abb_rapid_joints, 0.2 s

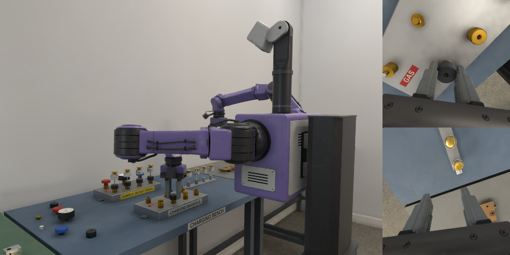R joints 142 33 19 71 113 94 -103, 577 -385 238, 0 0 -100, 98 -18 0, 50. L joints 91 43 82 115 -61 -100 -141, 435 119 65, 0 0 -100, -89 -45 0, 31. Torso joints 749. Base. Camera -340 908 405, 65 -75 -6, -76 -65 0
T_ROB_R: MoveAbsJ [141.9,33.3,19.4,71.3,113.5,93.5,-102.5], vmax, fine, tool0;
T_ROB_R: g_MoveTo 49.5;
T_ROB_L: MoveAbsJ [91.0,43.5,82.2,114.6,-61.3,-100.1,-141.0], vmax, fine, tool0;
T_ROB_L: g_MoveTo 30.7;
Set_torso [748.9];
Set_base [0.0,0.0,0.0];

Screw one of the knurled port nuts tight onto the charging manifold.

T_ROB_L: MoveAbsJ [90.9,43.4,82.2,114.6,-61.3,-100.1,-141.4], vmax, fine, tool0;
T_ROB_L: g_MoveTo 49.8;
